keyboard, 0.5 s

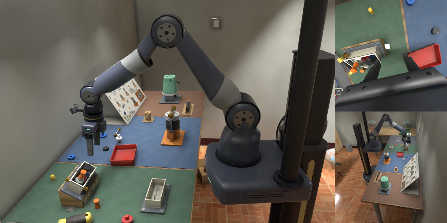R -305 535 910, -13 99 1, 10 0 100, 64. Base. Camera 668, -2 40 92, 100 5 0

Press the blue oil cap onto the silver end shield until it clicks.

> a84 f24 w81 e2 j3
